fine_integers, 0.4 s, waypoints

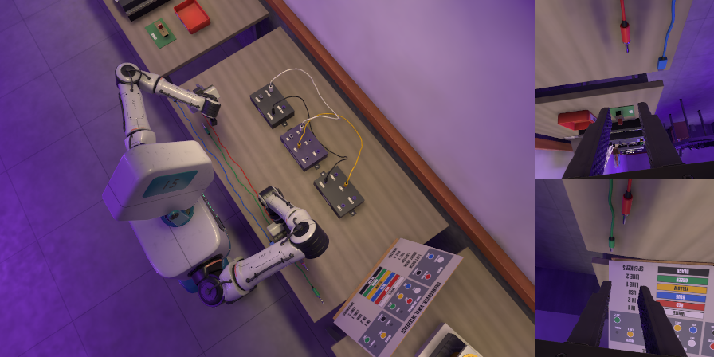R 335 -286 139, 2 -86 -52, 100 3 0, 36. L 324 544 139, -1 81 -59, -100 -2 0, 36. Base. Camera 219 -371 1459, 11 29 -95, 84 -53 -6
33507,-28587,13876,15725,16134,-8860,3552,32362,54369,13851,-16770,16396,8473,3556,0,0,0

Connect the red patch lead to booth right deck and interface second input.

33664,-28567,13812,15718,16148,-8869,3552,32540,54380,13761,-16766,16419,8478,3556,-1809,2,-2
